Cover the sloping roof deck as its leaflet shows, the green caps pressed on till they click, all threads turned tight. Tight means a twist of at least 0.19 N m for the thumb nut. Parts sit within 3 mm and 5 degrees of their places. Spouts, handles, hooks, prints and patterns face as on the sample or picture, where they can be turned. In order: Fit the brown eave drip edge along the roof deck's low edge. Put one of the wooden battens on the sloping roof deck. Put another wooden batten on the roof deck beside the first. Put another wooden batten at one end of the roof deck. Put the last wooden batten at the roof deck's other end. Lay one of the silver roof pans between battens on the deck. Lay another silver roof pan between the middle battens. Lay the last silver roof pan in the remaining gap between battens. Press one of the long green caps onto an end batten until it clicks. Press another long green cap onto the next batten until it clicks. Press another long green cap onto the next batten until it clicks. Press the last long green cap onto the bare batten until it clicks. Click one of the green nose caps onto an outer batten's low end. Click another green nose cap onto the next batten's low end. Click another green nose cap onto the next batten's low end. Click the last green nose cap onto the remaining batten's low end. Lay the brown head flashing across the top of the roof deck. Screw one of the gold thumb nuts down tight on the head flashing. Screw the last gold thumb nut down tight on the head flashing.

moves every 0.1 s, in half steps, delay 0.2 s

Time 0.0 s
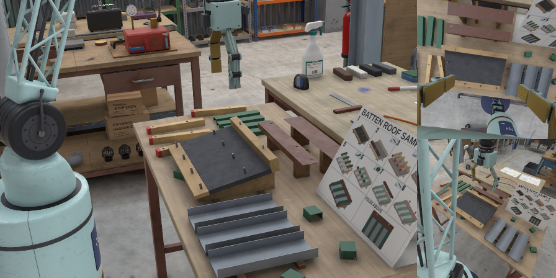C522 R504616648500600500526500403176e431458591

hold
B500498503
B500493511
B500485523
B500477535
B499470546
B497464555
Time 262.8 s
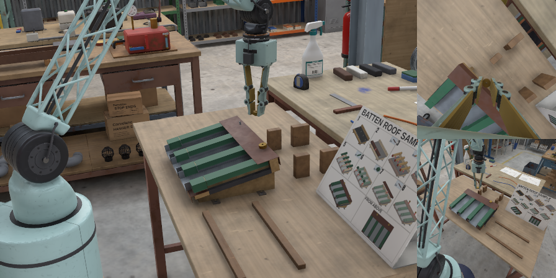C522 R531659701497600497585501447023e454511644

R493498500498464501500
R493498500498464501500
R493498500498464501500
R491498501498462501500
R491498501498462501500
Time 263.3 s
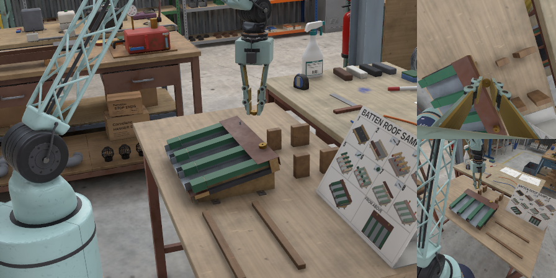C522 R530658701497600495597502475023e453511645

R491498501498462501500
R493498500498462501500
R493500500498464501500
R493500500498464501500
R491498501498462501500
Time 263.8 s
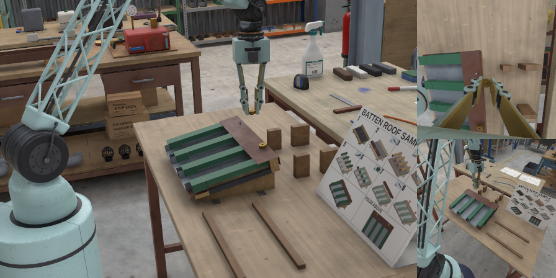C522 R528658701498600493599503511023e451510646

R491498501497462499500
R491500501497464499500
R491500501497464499500
R491500501498462501500
R493500500498462501500
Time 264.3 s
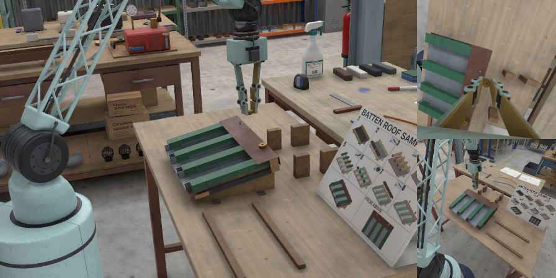C522 R525658701501600491590503544023e449509646

R492500498499462498500
R492500498499464498500
R491498501499464498500
R492500503498462501500
R491500501498462501500
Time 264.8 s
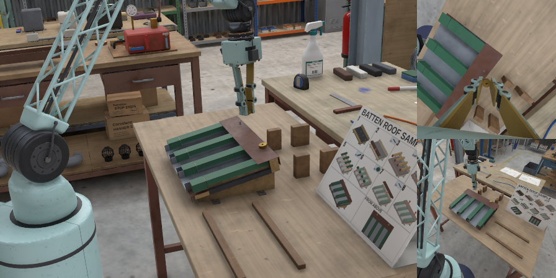C522 R523658701505599490569504572023e445507646

R491500501499462498500
R490498499499462498500
R491498501499464498500
R493500500499464498500
R493500500499462498500
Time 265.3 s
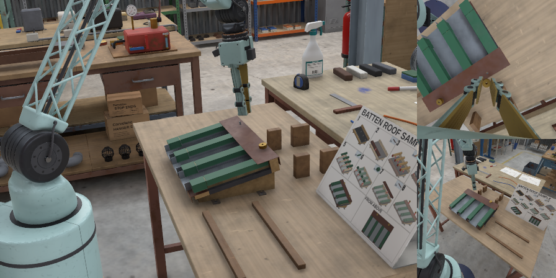C522 R521658701509599491537505593023e441504645

R491500501499462498500
R491500501500464500500
R493500500500466500500
R493498500500468500500
R494500502499470498500
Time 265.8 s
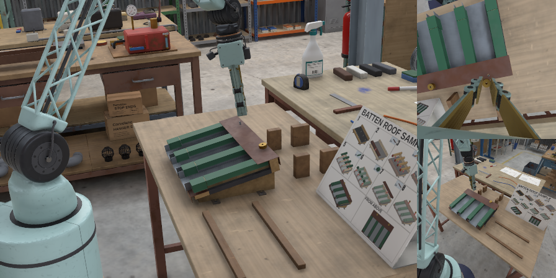C522 R519658702513599494503505600023e438502643

R496500501499472498500
R497500499500474500500
R497500499500476500500
R496500501502476499500
R497500499502478499500
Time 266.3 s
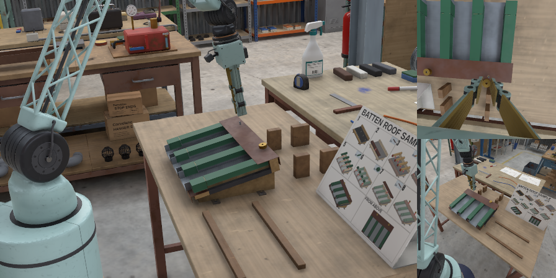C522 R517658702515599497477506597023e436500642

R497500499502478499500
R498500501500478500500
R498500501499480498500
R500500500499480498500
R497500499500480500500
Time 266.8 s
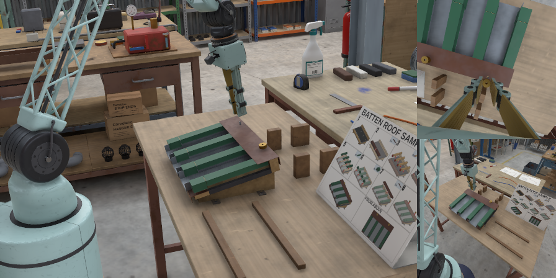C522 R517658702516599501459506591023e435499640

R497500499500480500500
R496504501502484499500
R494510502
R492518503500498500500
R497522502
